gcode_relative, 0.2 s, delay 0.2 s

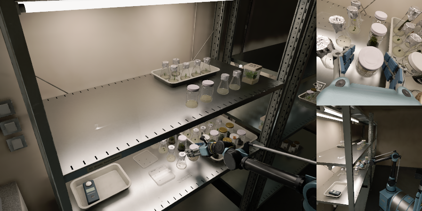R 785 446 994, 49 65 -57, 80 -60 0, 89. Camera -370 480 1960, 86 15 -49, 17 -98 1

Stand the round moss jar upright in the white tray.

G91 G1 X-0.2 Y-0.3 Z-0.3 A0.0 B0.0 C0.0 S57.8
